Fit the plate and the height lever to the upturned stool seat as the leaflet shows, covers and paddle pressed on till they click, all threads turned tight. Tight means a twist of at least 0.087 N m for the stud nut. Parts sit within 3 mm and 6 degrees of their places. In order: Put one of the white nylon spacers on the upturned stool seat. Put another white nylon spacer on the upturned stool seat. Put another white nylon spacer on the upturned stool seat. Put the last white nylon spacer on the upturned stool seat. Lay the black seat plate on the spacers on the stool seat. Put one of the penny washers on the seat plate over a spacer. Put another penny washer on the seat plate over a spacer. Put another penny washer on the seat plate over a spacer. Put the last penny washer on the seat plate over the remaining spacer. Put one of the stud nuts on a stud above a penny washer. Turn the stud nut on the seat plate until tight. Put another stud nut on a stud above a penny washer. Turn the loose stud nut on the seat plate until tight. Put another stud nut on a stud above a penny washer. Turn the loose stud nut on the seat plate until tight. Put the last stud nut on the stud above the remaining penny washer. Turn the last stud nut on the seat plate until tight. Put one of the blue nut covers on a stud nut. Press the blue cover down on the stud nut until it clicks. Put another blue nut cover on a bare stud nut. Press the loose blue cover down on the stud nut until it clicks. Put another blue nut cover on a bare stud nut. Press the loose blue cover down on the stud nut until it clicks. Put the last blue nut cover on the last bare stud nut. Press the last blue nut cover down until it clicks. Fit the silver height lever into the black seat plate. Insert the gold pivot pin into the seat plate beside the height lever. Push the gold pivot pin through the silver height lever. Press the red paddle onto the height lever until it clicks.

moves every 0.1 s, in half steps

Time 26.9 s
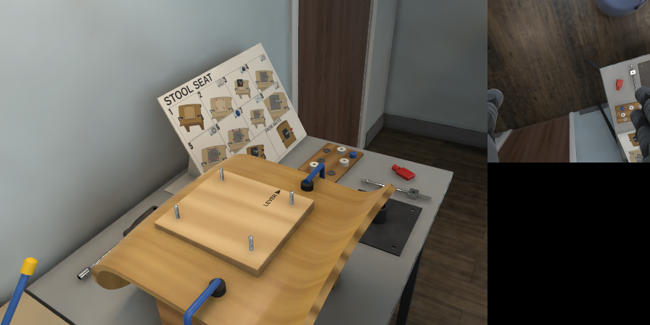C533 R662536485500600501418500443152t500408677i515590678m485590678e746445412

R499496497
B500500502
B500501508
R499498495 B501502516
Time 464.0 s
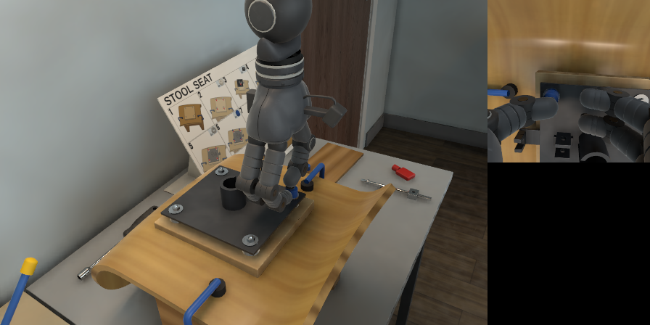C533 R509595375500600501444501417023t500476664i515521660m485522660e595470431

R503458499
R504452498t500501496
R505464496t500502494
R504484498
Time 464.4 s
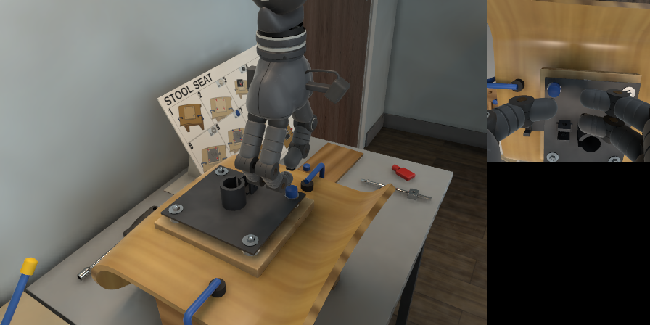C533 R509587375500600500444500417023t500476661i515521660m485522660e599466429

hold
R500498500
hold
hold
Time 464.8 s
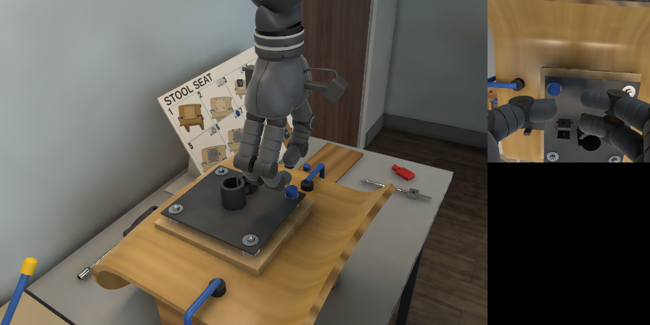C533 R509587376500600500444500417022t500477659i515521660m485522660e599466429

hold
hold
R506494513i500501500
R509494528500498500500
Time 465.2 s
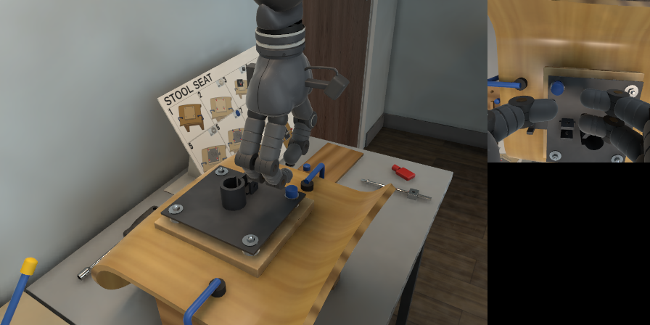C533 R510587378500600500444500417022t500477659i515521660m485522660e600466429

R515500546500490500500
R518508561500482500500
R520512578500474500500
R521516588500468500500e545502505
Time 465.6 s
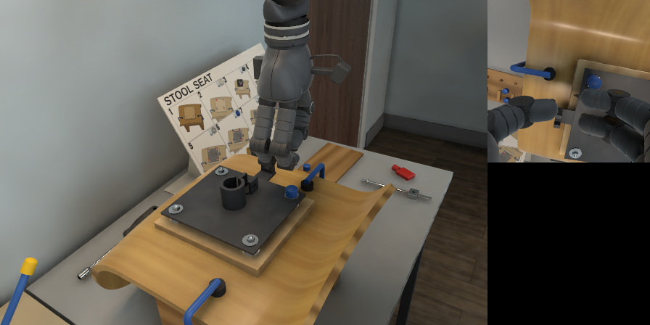C533 R513589392500600499457499410023t500477659i515522660m485522660e609468432

R525518593500466500500
R526520596502466501500
R526524596502466501500
R523528596503466499500
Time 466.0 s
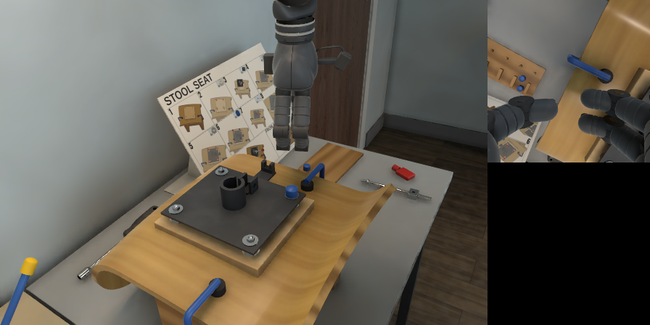C533 R518595413500600499482499402023t500477659i515522660m485522660e619468432

R522534594503466499500
R523538589502466501500
R523544589502466501500
R523546589503466502500
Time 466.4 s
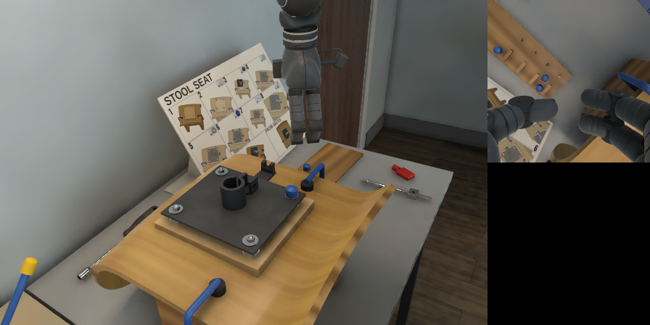C533 R522605433501600499508499400023t500477659i515522660m485522660e623470433

R522550586503464502500
R520554581502464501500
R519558580502466501500
R519560580502466501500
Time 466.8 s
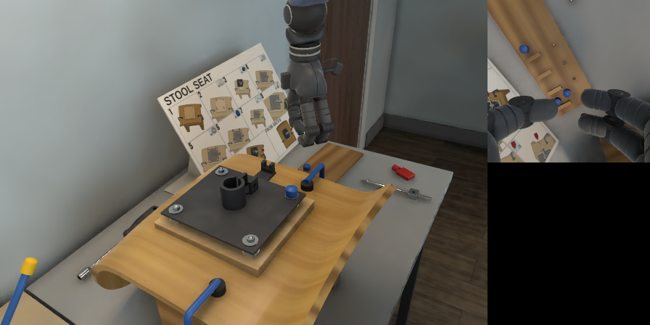C533 R526615450500600499530499405023t500477659i515522660m485522660e622473435

R520560578502466501500
R521562576502466501500
R519560575502466501500
R517558570502468501500
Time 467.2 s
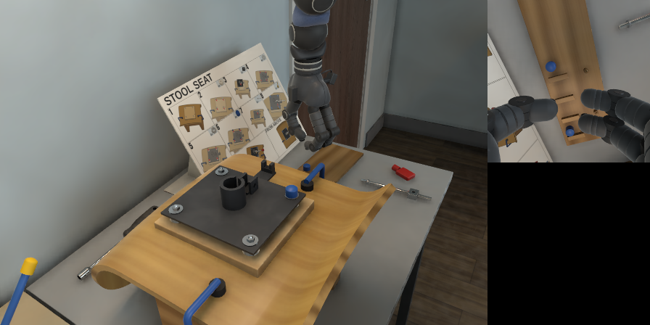C533 R531631469500600499556499417023t500477659i515522660m485522660e617477439

R515554562502470501500
R513548549503476502500
R510540531504484500500
R506532517503492499500
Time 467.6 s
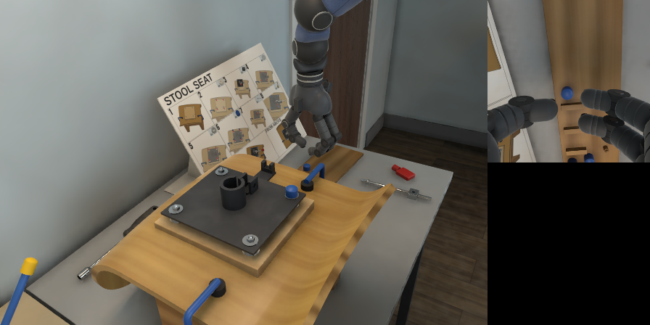C533 R533641479501600500569500427023t500477659i515522660m485522660e612482441

R502518504
hold
R501496498
hold
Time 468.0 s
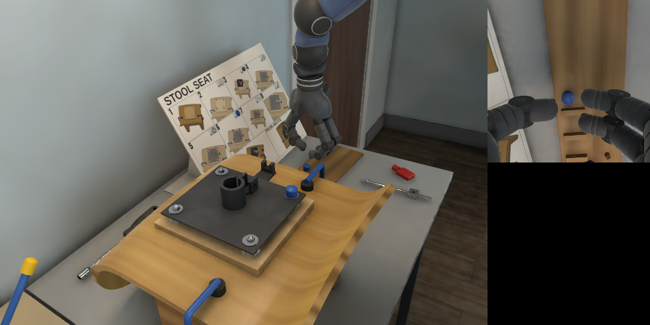C533 R533643479501600500569500427023t500477659i515522660m485522660e611484442

hold
R498514499499492502500
R498530499499486502500
R498536499499486502500
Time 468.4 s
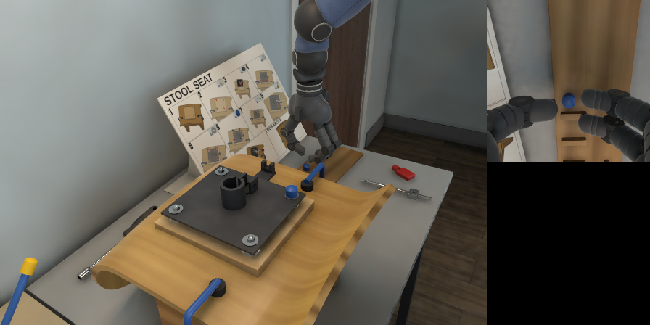C533 R533648479500600500573500432023t500477659i515522660m485522660e609486443

R501534498502488501500
R502526497
R502516497
R501508498500500500500
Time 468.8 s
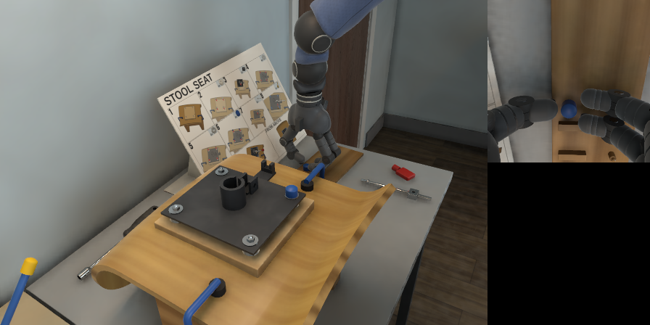C533 R532653479500600500576500435023t500477659i515522660m485522660e607489444

hold
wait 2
Rt500505500i500495500m500495500
hold
Rm500495500
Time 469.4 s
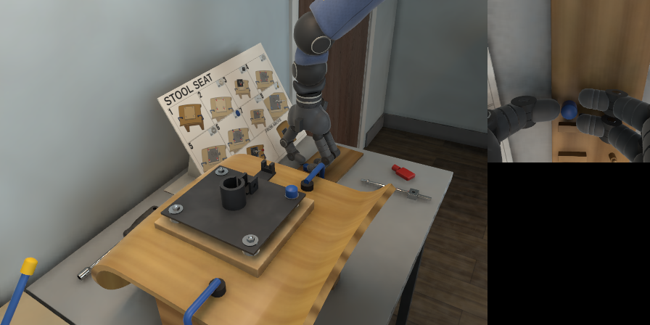C533 R532654479500600500576500435018t500479659i515520660m485520660e607489444

Rt500503500i500495500m500495500
Rt500503500i500495500m500495500
Rt500503500i500495500m500495500
Rt500499500i500495501m500500499
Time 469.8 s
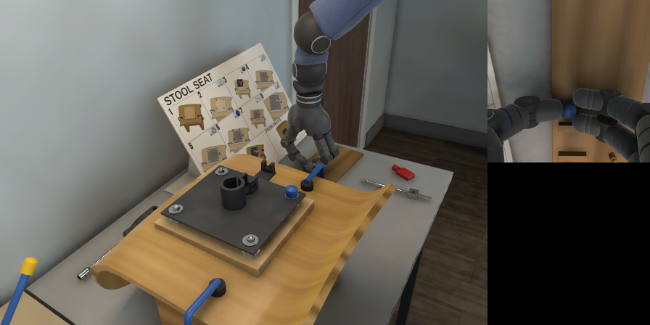C533 R532654479500600500576500435009t500482659i515513660m485515661e607489444

Ri500495500m500500499
Ri500495500
Rt500502499i500500499m500498499
Rt500505498i500500499m500496499
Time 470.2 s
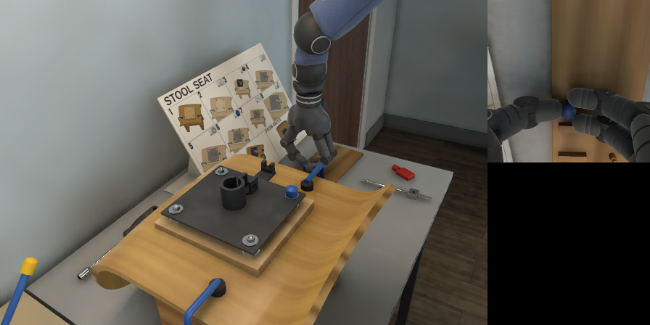C533 R532654479500600500576500435008t500482659i515508660m485515660e607489445

Rt500506497i500499498m500495498
R501488498t500505498
R502474497
R498458487m500494497
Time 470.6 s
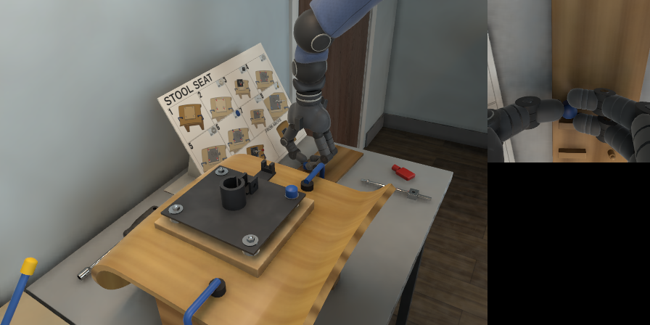C533 R532652479500600500576500435006t500483659i515508658m485516661e607488444

R494444474
R490430457
R485422443
R482416434
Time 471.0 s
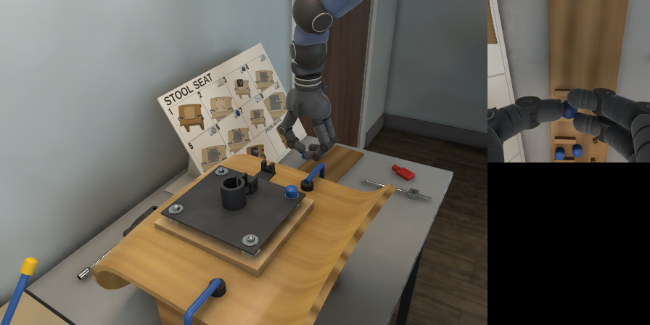C533 R530638471499600501576501435006t500483659i515508658m485516661e611479439

R481414429
R481414429
R480412431
R480412431
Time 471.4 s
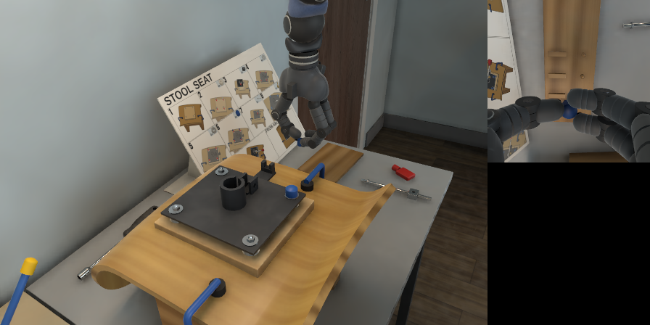C533 R526620456500600501576501435006t500483659i515508658m485516661e615468432

R479412428
R479414428
R478414425
R479420421e511492493
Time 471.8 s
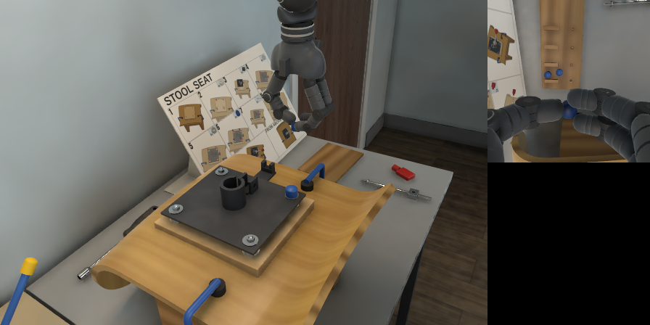C533 R521601440499600501576501435006t500483659i515508658m485516661e618460425

R477424420e514516512
R476432417e508536530
R475436412e493524521
R474444404
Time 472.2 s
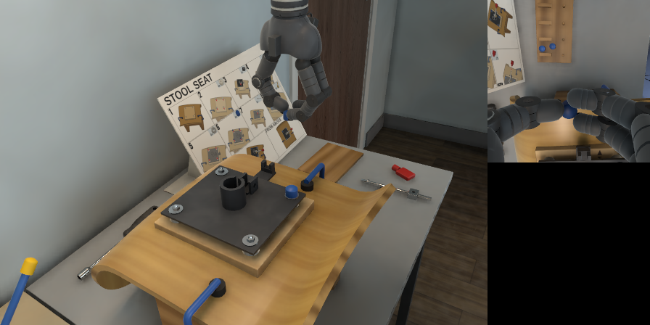C533 R515586423499600501576501435006t500483659i515508658m485516661e621463428

R471454398
R468466394
R468480392
R469496393
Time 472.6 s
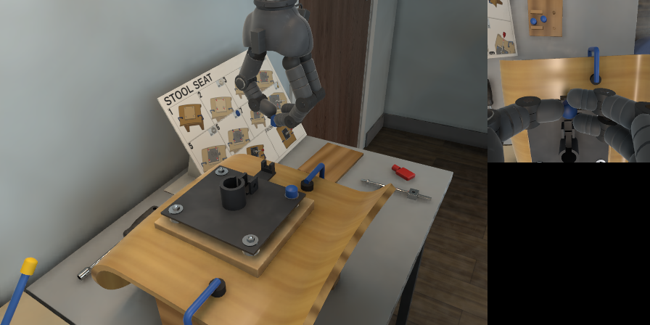C533 R509579403500600501576501435006t500483659i515508658m485516661e612460425

R470510395m500493496
R471522394
R471530394e418512494
R472534396
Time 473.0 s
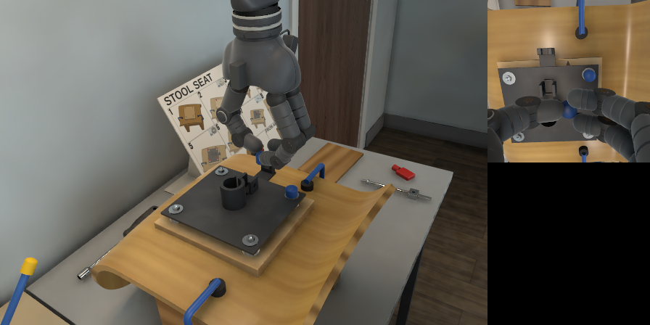C533 R502583378500600501576501435006t500483659i515508658m485516661e595460423

R471534398
R474532404
R476530417
R483528437
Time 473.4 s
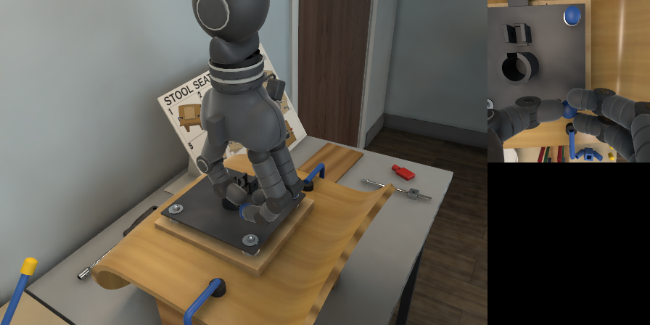C533 R496590358500600501576500435006t500483659i515508658m485516661e577461418

R490528457
R497522477
R501510491
hold
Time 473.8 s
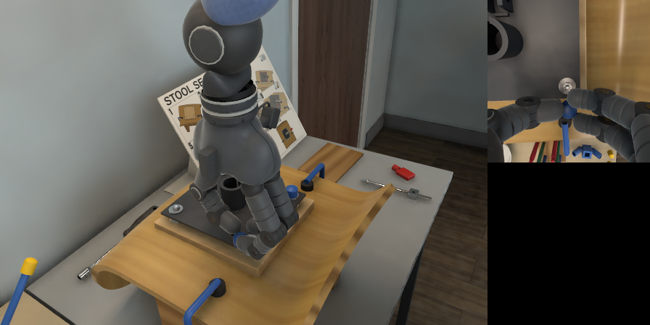C533 R494595352500600500576500435006t500483659i515508658m485516661e571462416

hold
R508498509
R516500521
R517500523
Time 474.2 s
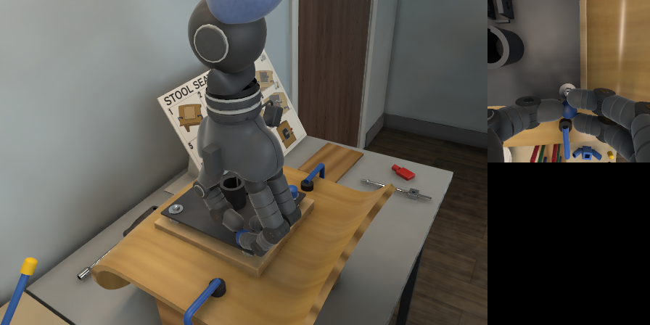C533 R495596354500600500576500435006t500483659i515508658m485516661e573463419

R515500518
R508502507t500503499m500492496
R503502502
R501504498
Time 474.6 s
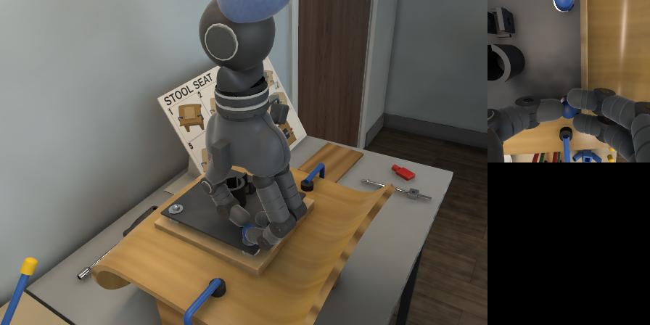C533 R497597357500600499576500435006t500483659i515508658m485515661e575465421

R503504499
R503504499
hold
R503502499
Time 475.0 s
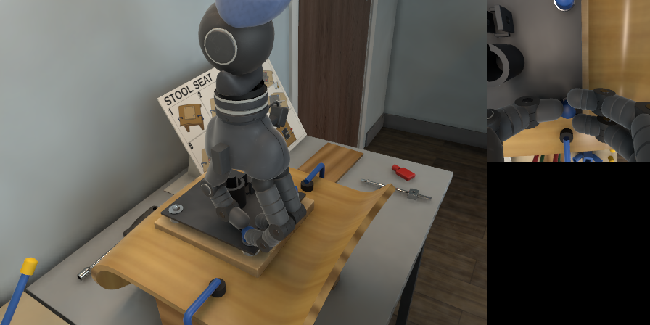C533 R497598357500600500576500435006t500482660i515508658m485515660e575465421

hold
R503500499m500494497
hold
hold
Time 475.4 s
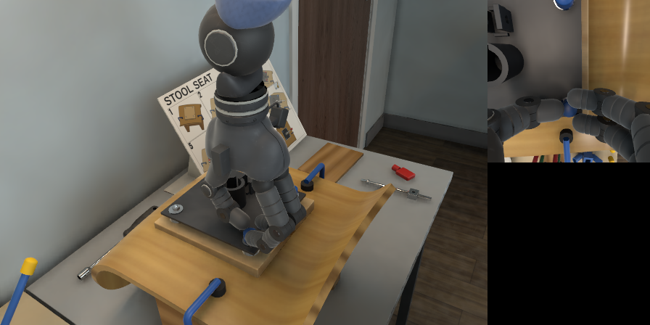C533 R497598357500600500576500435005t500483659i515508658m485515660e574465421

Rt500501499m500497498
Rt500499500m500499500
Rt500498500i500502500m500501500
Rt500497500i500503500m500503500
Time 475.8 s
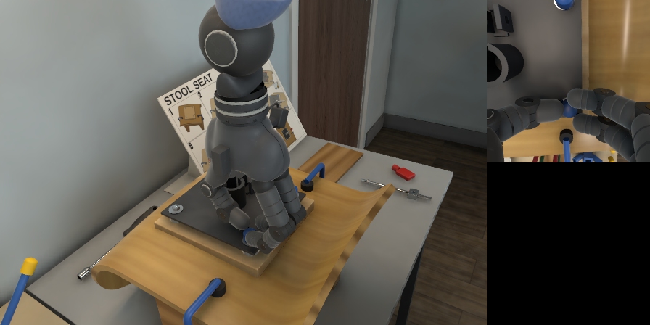C533 R497598357500600500576500435007t500483659i515508658m485516661e574465421

R503496499t500496500i500505500m500504500
Rt500494500i500511501m500506500
Rt500496500i500510501m500504499
Ri500508501
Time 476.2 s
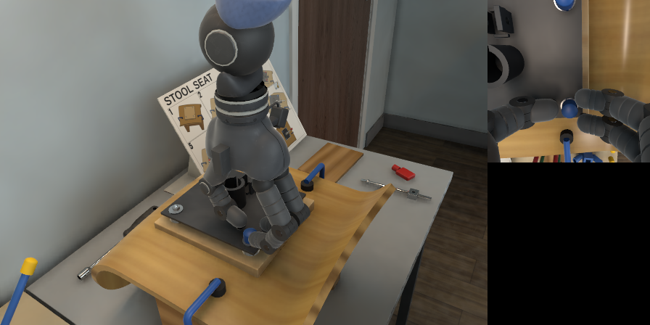C533 R497598357500600500576500435018t500478659i515516659m485521661e574465421

Ri500504501
hold
R504494498
R504490498
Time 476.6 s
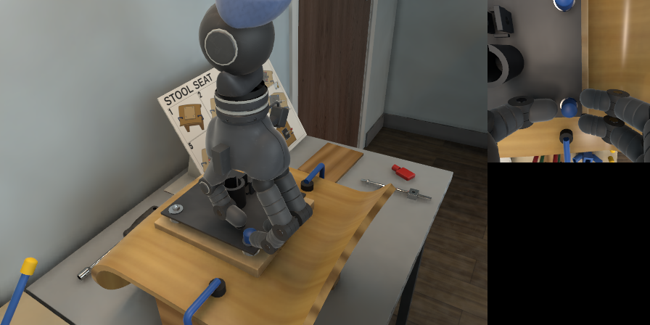C533 R497597357500600500576500435022t500476659i515521660m485522660e575465421

R503486499
R503482499
R506484494
R512490484
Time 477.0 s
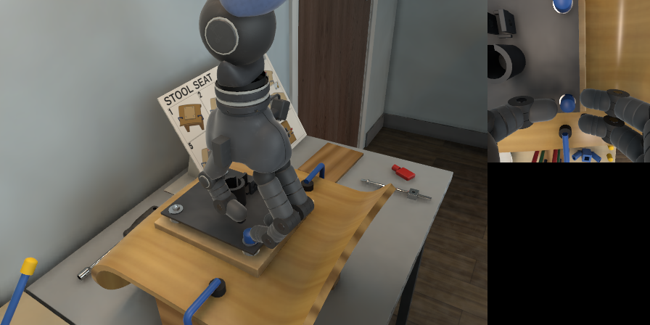C533 R497595356500600500576500435022t500476659i515521660m485522660e576464420

R516496477
R517498475
R514502480
R509506489
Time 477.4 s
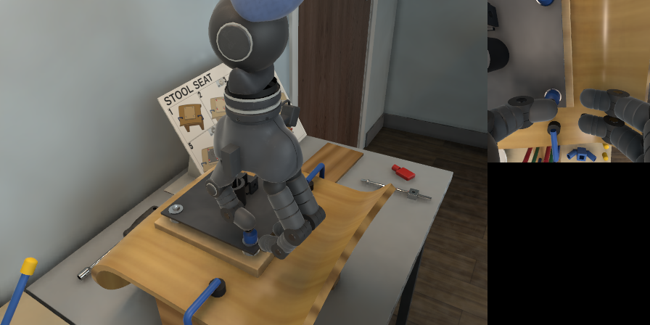C533 R500595352500600500576500435022t500476659i515521660m485522660e575463419

R505508496e491504499
R503510499e491504499
R504514498e491510504
R504520498e487518506
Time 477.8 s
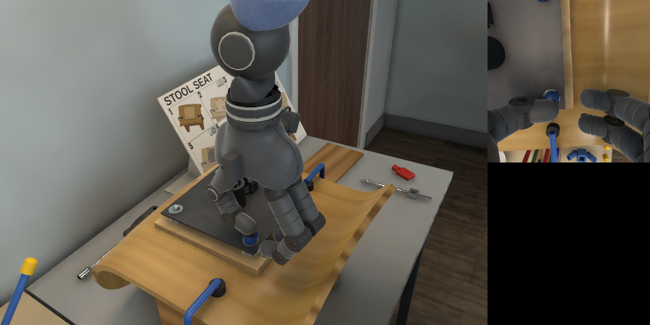C533 R500597352499600500576501435021t500478656i515521660m485522660e574463418

R504522500e486520508
R505526499t500499504e485520510
R508526498t500498506e485520510
R508524498t500497508e488520509
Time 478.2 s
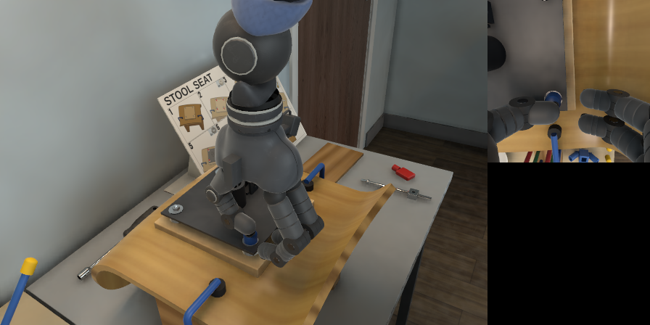C533 R499598352498600501576502435020t500479653i515521660m485522660e573463419

R508518498t500496510e491518508
R509508496t500495511e495514509
R509500496e500510507
R508492498t500494509e504506505
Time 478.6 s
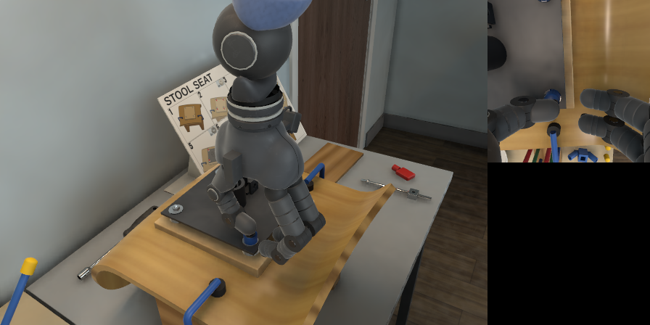C533 R500597352498600501576502435020t500478659i515521660m485522660e574463418

R505482499e509500505
R503470499e512496503
R503460499t500497501
R504454498t500502496
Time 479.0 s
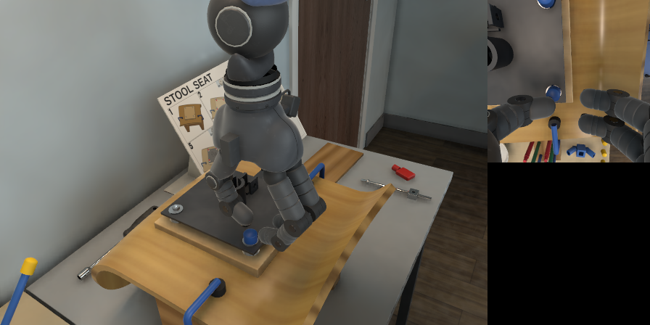C533 R500590352500600500576500435025t500473664i515521660m485522660e577461418

R504462498t500503495
Rt500503496
hold
hold
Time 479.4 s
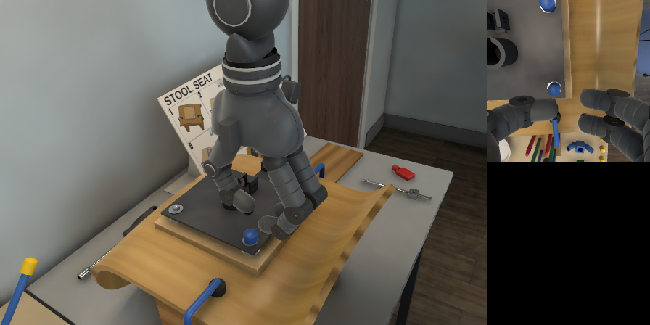C533 R500587352500600500576500435022t500477659i515521660m485522660e580459417

Rt500500499
R504494500i500501500
R506490513
R509488528
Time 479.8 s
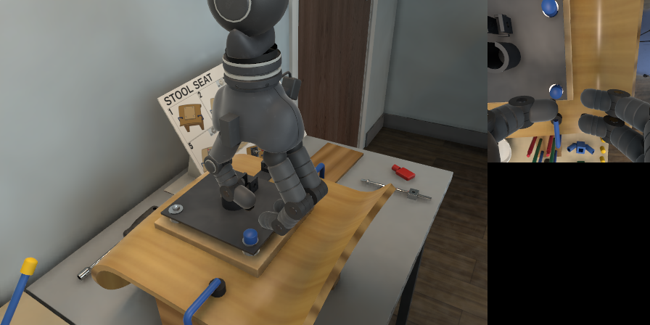C533 R500586354500600500576500435022t500477658i515522660m485522660e581459418

R512490551500504500500
R516494569500506500500
R519496587503508499500
R520496597503512499500
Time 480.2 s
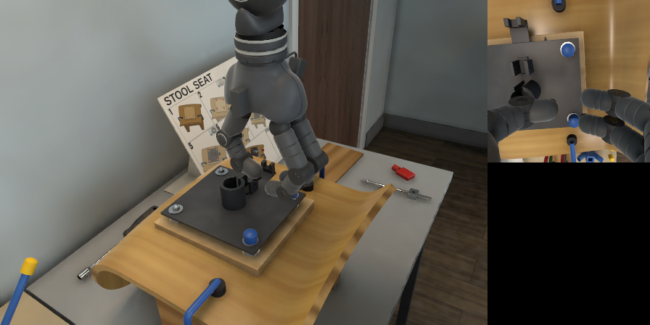C533 R504586370500600499573500431022t500477658i515522660m485522660e591463425

R520496602502512501500e564514525
R523498605502512501500
R523496608503512499500
R522498610503512499500
